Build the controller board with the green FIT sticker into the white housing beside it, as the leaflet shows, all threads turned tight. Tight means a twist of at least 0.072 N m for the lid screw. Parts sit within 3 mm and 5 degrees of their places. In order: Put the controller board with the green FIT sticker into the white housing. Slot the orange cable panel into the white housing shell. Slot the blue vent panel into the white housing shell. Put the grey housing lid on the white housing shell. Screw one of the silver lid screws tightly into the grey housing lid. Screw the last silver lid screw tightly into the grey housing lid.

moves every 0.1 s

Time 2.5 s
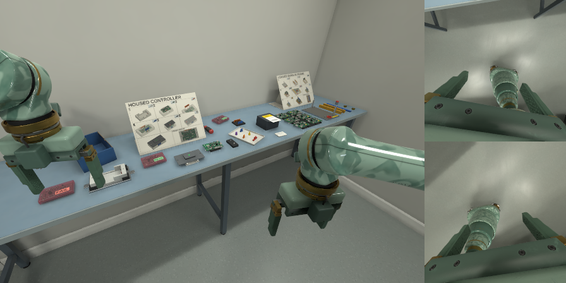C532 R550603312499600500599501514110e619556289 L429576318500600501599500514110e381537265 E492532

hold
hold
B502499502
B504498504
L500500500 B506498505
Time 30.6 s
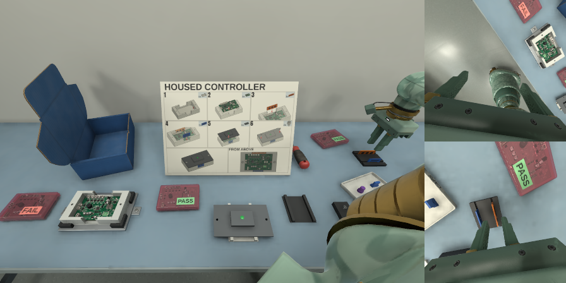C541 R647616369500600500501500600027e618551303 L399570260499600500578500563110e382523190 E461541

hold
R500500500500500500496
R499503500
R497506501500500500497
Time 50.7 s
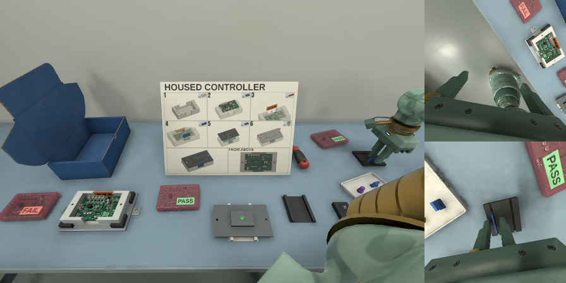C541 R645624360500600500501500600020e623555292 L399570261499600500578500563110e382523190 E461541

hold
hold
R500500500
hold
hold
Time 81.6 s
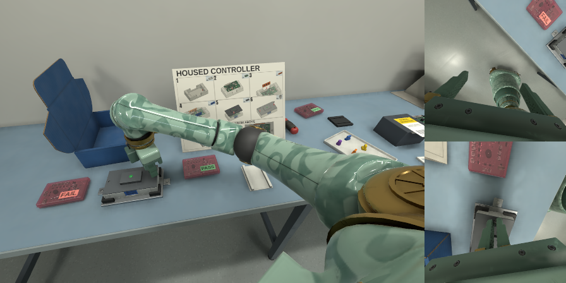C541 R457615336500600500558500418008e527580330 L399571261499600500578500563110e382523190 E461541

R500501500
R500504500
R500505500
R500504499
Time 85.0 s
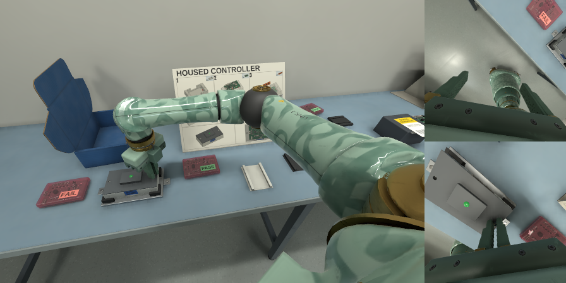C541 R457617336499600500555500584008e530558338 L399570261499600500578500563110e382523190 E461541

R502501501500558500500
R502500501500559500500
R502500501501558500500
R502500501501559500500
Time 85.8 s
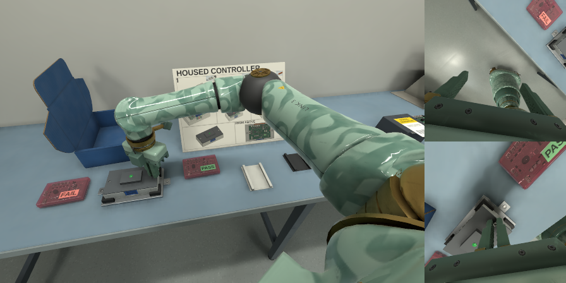C541 R457617336500600499591500460008e529549339 L399570261499600500578500563110e382523190 E461541

hold
hold
R501499501500500500510
R501498501500496500508
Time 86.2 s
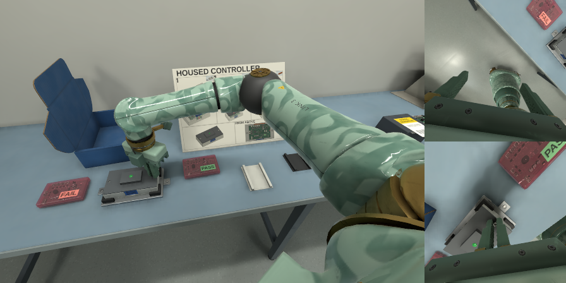C541 R457617336500600500591500459008e529549339 L399570261499600500578500563110e382523190 E461541

R501498501500476500500
R501499499500455500500
R501500499500447500500
R500500500500445500500
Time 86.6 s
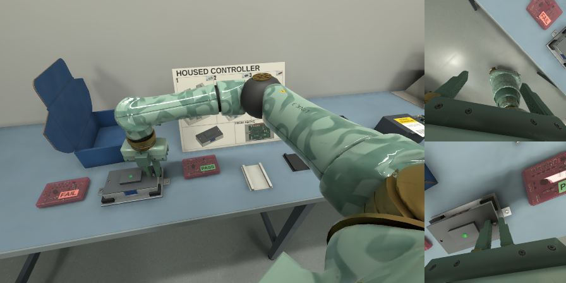C541 R457617336500600500599500514016e530552339 L399570261499600500578500563110e382523190 E461541

R500500500500444499500
R500499500500445499500
R500500499500445500500
R501500499500444500500
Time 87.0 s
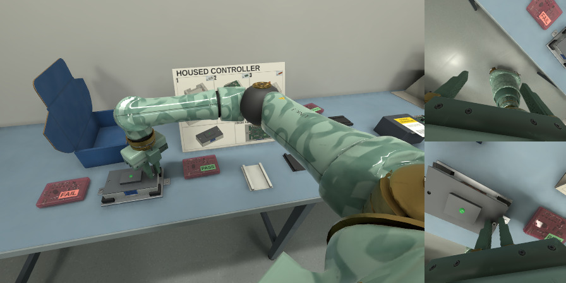C541 R457617336500600500555500584016e530557338 L399570261499600500578500563110e382523190 E461541

R501500500500444499500
R500500500500444499500
R500499499500444500500
R501499499500445500500e500513497
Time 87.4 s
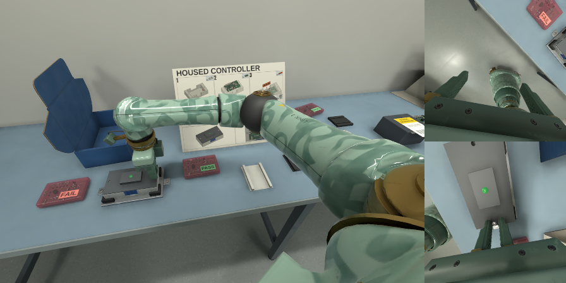C541 R457617336500600500473500596016e530562337 L399570261499600500578500563110e382523190 E461541

R501500500500445499500
R500500500500445499500
R500500499500445499500
R500500499499444500500
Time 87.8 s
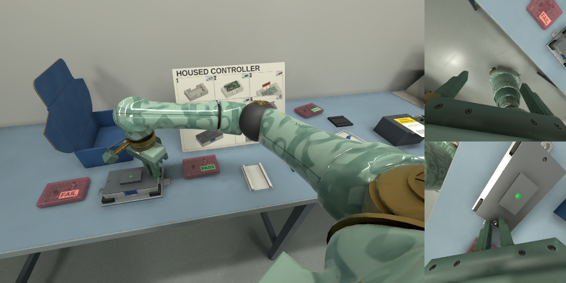C541 R457617336500600500410500543016e530567336 L399571261499600500578500563110e382523190 E461541

R500499499499444500500
R501500500500444500500
R500500500500445500500e498513495
R500500499500445499500
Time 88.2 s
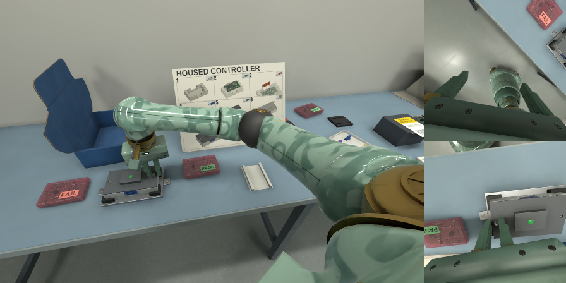C541 R457617336500600500408500461016e529572334 L399571261499600500578500563110e382523190 E461541

R501500499500444499500
R500499499500444500500
R500499500499445500500
R500500500499445500500
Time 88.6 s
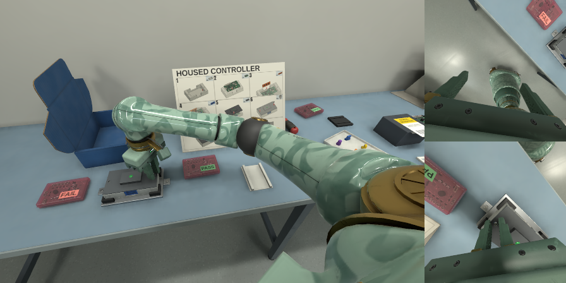C541 R457617336500600500469500405016e528576332 L399571261499600500578500563110e382523190 E461541

R501501499500445500500e497514493
R501500499500449500500
R500502499500468499500
R500503499
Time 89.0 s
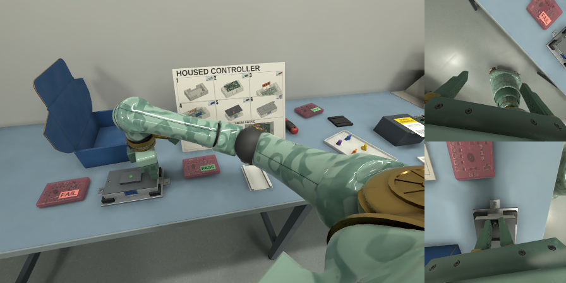C541 R457617336500600500537500407016e527580330 L399570261499600500578500563110e382523190 E461541

R500503499500498500500
hold
R501503499500501500500
hold
R501502500
R501500500
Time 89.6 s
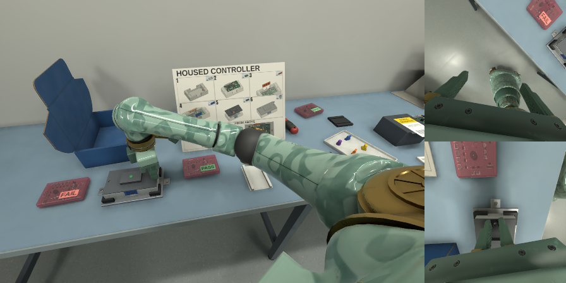C541 R457617336500600500539500408016e527580330 L399571261499600500578500563110e382523190 E461541

R501498499500501500484
R501497499
hold
hold
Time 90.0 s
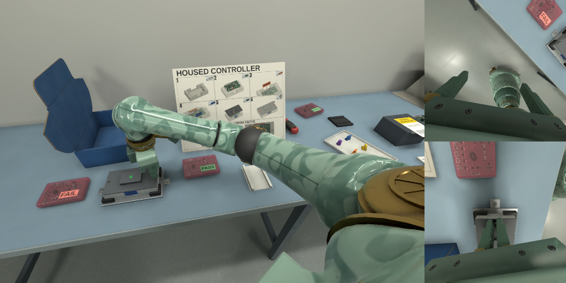C541 R457617336500600500538500408008e528580330 L399570261499600500578500563110e382523190 E461541

R500498500500504500500
R500498500501525500500
R500499500501547500500
R501499500501556501500
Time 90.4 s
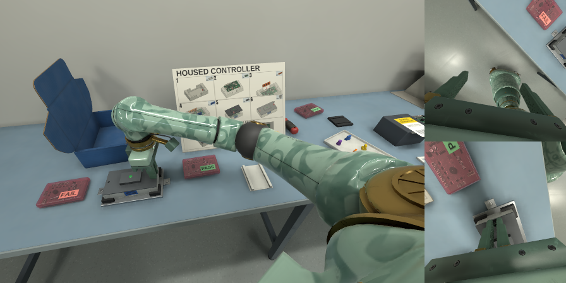C541 R457617336500600500491500400008e528577331 L399570261499600500578500563110e382523190 E461541

R501499500501558501500
R501499501501558500500e501491504
R501499501501558500500
R501499501501558500500
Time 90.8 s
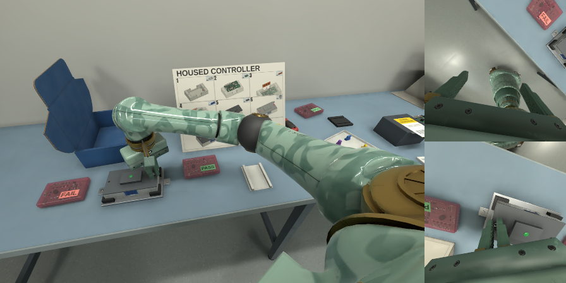C541 R457617336500600500417500444008e529573334 L399571261499600500578500563110e382523190 E461541

R501499501501558500500
R501499502501558500500
R502499502501559500500
R502498502501559500500
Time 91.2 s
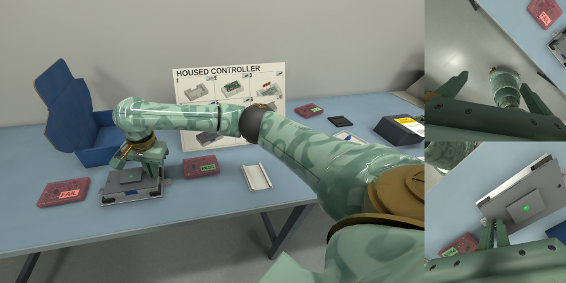C541 R457617336500600499404500529008e530568336 L399571261499600500578500563110e382523190 E461541

R502498502501558500500
R502498502501558500500
R503498502501559500500
R503498502501559499500
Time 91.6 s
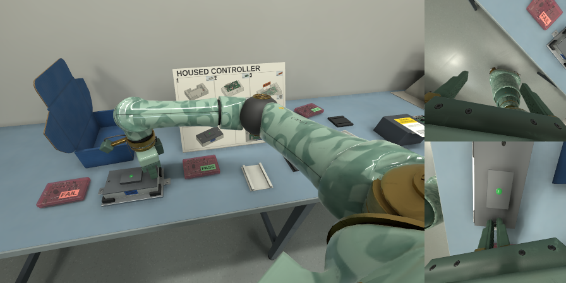C541 R457617336499600499462500593008e530563337 L399571261499600500578500563110e382523190 E461541

R503498501501558499500e499491502
R503498501501559499500
R503498501501558500500
R503498501501558500500
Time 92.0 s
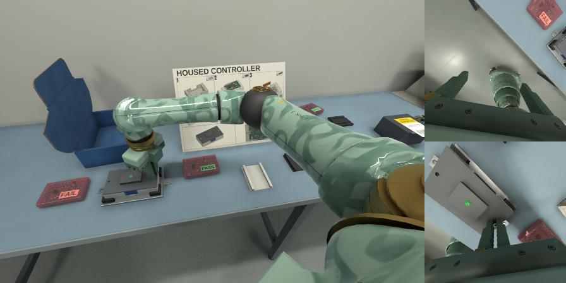C541 R457617336499600500548500588008e530558338 L399570261499600500578500563110e382523190 E461541

R503498500500558500500
R503498500500559500500
R503498500500559500500
R503498500500558500500
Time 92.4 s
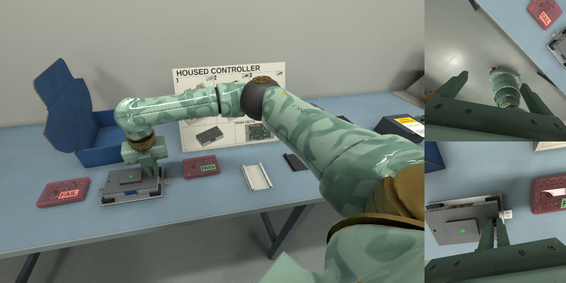C541 R457617336499600500599501517008e530553338 L399571261499600500578500563110e382523190 E461541

R502498500501558500500
R502498500501558500500
R501498500500554500500
R501498500500533500500
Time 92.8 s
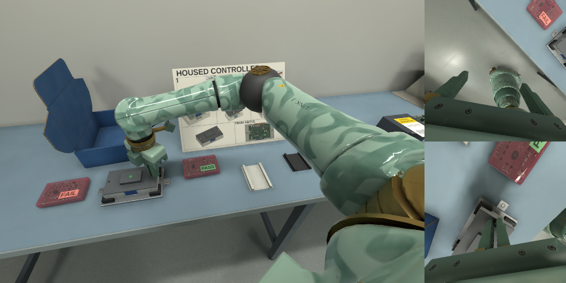C541 R457617336500600500580500440008e529548339 L399570261499600500578500563110e382523190 E461541

R501498500501511500500
R501498500501502500500
hold
hold
R501499500500499500510
